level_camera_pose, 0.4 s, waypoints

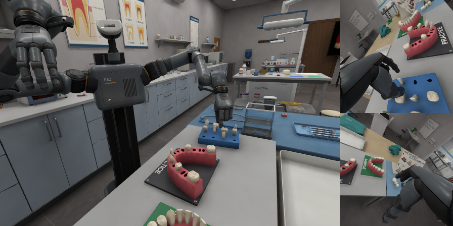R -301 45 413, 0 100 0, 49 0 -87, 96, tips 17 -13 122, 29 106 123, 6 107 125, -18 107 121. L 221 302 688, -1 100 -6, -6 5 100, 26, tips 16 -17 123, 26 -75 125, 6 -44 75, -13 -40 66. Base. Camera 410, -2 33 94, 100 5 0
R425511353500600500549500413096t500500500i500500500m500500500r500500500 L555576422499600494494505600026t500500500i500500500m500500500r500500500 B500500500

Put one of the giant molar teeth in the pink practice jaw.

L564581428499600497517503598026t500501500
